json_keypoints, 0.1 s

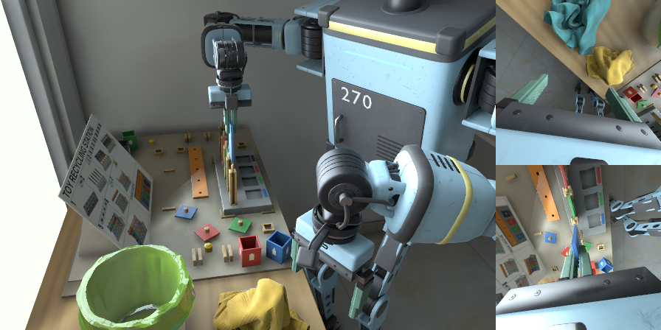R 312 -302 277, 0 0 -100, -86 52 0, 5. L 535 227 269, 0 0 -100, 0 -100 0, 110. Base. Camera 908 465 771, -55 -64 -54, -76 65 1
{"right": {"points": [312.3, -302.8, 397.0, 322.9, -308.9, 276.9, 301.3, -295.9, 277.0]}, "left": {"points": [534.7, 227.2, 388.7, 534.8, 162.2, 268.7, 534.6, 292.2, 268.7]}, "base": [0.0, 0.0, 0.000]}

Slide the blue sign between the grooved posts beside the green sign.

{"right": {"points": [312.1, -302.8, 391.4, 320.7, -307.6, 271.3, 303.3, -297.3, 271.4]}, "left": {"points": [534.7, 227.2, 388.9, 534.8, 162.2, 268.9, 534.6, 292.2, 268.9]}, "base": [-0.2, -0.1, 0.000]}
